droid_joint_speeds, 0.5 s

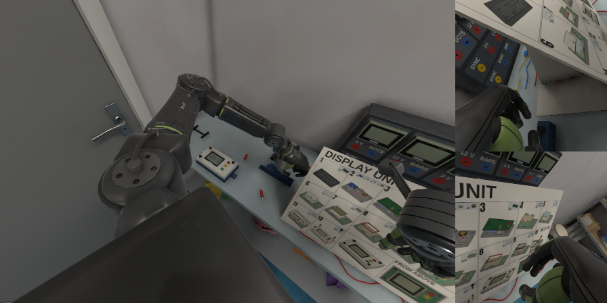R joints 110 23 -107 124 75 -100 139, 404 -101 202, 0 0 -100, 76 -65 0, 19, tips 15 30 124, 24 64 125, 6 64 125, -10 41 66, -22 39 59. L joints 87 55 -113 104 75 -27 10, 484 180 55, 2 -4 -100, -69 72 -4, 9, tips 18 -30 106, 18 -64 108, 6 -43 74, -10 -40 66, -21 -39 60. Torso joints 429. Base. Head 53 49. Camera 70 64 596, 39 53 -75, 80 -60 0

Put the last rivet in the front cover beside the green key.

[0.00, 0.00, 0.00, 0.00, 0.00, 0.00, 0.00, 0.81, 0.000, 0.000, 0.000, 0.000, 0.000, 0.000, 0.000, 0.000, 0.000, 0.000, 0.000, 0.000, 0.000, 0.000, 0.000, -0.15, -0.04, 0.00, -0.09, -0.13, 0.12, 0.02, 0.90, 0.000, 0.000, 0.000, 0.000, 0.000, 0.000, 0.000, 0.000, 0.000, 0.000, 0.000, 0.000, 0.000, 0.000, 0.000, 0.000, 0.000, 0.000, 0.000, 0.00, 0.00]
